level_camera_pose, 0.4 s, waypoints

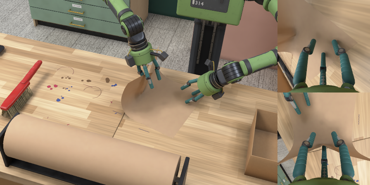R 71 924 1096, 33 93 -18, -6 -17 -98, 51. L 220 997 1108, -55 76 34, 78 32 53, 51. Camera 1021, 2 67 74, 100 -2 0
R518731524533593482494483402051 L555749527445576534578532553051

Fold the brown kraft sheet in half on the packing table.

R533736514536591477492479403049 L557748525446576535579532552051
